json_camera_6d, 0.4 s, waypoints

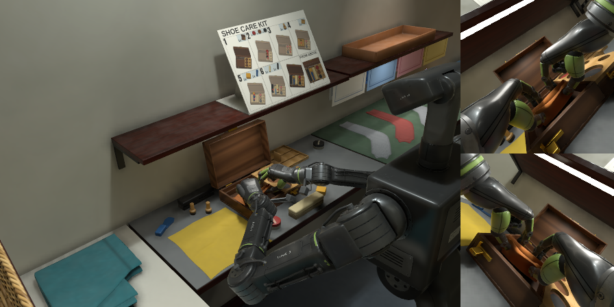R 126 126 1531, -51 59 62, -75 -66 1, 17, tips 15 29 124, 24 59 125, 7 63 125, -10 41 62, -22 40 56. L 72 152 1496, -10 41 91, 25 89 -38, 18, tips 15 -29 124, 24 -62 126, 6 -63 125, -10 -42 61, -21 -39 57. Base. Camera 913, -6 -87 -48
{"right": {"position": [0.126, 0.126, 1.531], "rotation": [-0.419, 0.460, -0.783, -0.748, -0.664, 0.011], "gripper": 0.017, "thumb": [0.015, 0.029, 0.124], "index": [0.024, 0.059, 0.125], "middle": [0.007, 0.063, 0.125], "ring": [-0.010, 0.041, 0.062], "little": [-0.022, 0.040, 0.056]}, "left": {"position": [0.072, 0.152, 1.496], "rotation": [0.964, -0.186, 0.192, 0.247, 0.893, -0.376], "gripper": 0.018, "thumb": [0.015, -0.029, 0.124], "index": [0.024, -0.062, 0.126], "middle": [0.006, -0.063, 0.125], "ring": [-0.010, -0.042, 0.061], "little": [-0.021, -0.039, 0.057]}, "base": [0.000, 0.000, 0.000]}

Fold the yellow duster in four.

{"right": {"position": [0.128, 0.126, 1.531], "rotation": [-0.418, 0.460, -0.784, -0.748, -0.663, 0.010], "gripper": 0.025, "thumb": [0.015, 0.027, 0.124], "index": [0.024, 0.067, 0.125], "middle": [0.007, 0.067, 0.125], "ring": [-0.010, 0.041, 0.066], "little": [-0.022, 0.040, 0.059]}, "left": {"position": [0.072, 0.152, 1.496], "rotation": [0.964, -0.186, 0.191, 0.247, 0.893, -0.376], "gripper": 0.025, "thumb": [0.015, -0.027, 0.124], "index": [0.024, -0.067, 0.125], "middle": [0.006, -0.067, 0.125], "ring": [-0.010, -0.041, 0.064], "little": [-0.021, -0.039, 0.060]}, "base": [0.000, 0.000, 0.000]}
